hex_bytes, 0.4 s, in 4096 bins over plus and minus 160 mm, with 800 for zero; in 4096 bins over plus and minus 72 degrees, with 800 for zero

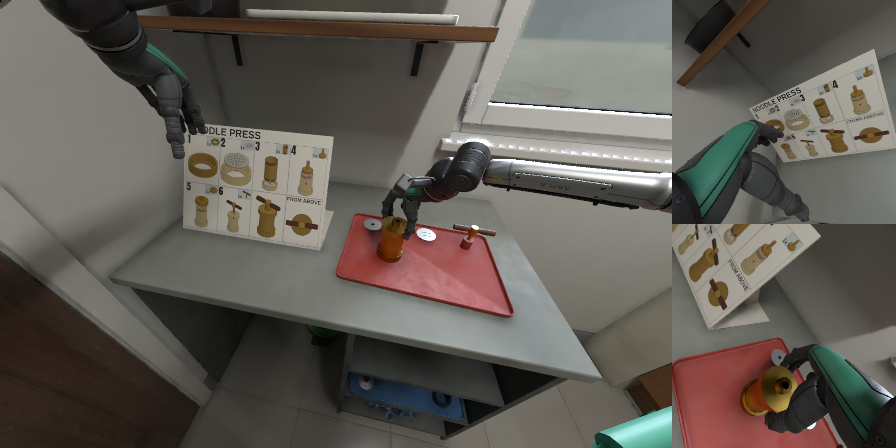R 162 341 427, 0 100 0, -35 0 94, 67, tips 15 6 124, 24 88 126, 6 88 126, -10 40 66, -22 39 59. L -244 133 385, 0 100 0, 21 0 -98, 96, tips 15 12 123, 21 -106 124, 4 -106 125, -13 -107 122, -28 -104 102. Base. Camera 450, 2 63 78, 100 -3 0

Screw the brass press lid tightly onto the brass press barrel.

80080681B7FF801B1A6D78028947F97FC7D38008017CA7EF800800800800800800800800800800800800000800800800800800800800800800800800800800800800800800800
